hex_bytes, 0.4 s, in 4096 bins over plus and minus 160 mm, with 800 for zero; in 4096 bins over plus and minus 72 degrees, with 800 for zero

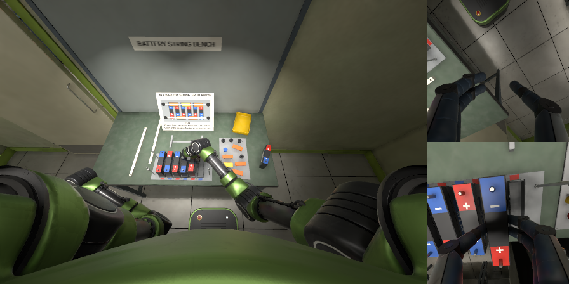R -137 853 352, -2 100 4, 100 2 -2, 28, tips 0 -23 145, 12 22 146, -12 22 147. L -559 782 96, 0 100 0, -64 1 -77, 40, tips 0 29 146, 12 -28 147, -12 -28 147. Base. Head 0 60. Camera 1834, 0 87 50, 100 0 0

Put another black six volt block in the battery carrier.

7F980A8A9856807803E56800800800800800800800800800800800800800800800AEF800800800800800800800800800800800800800800
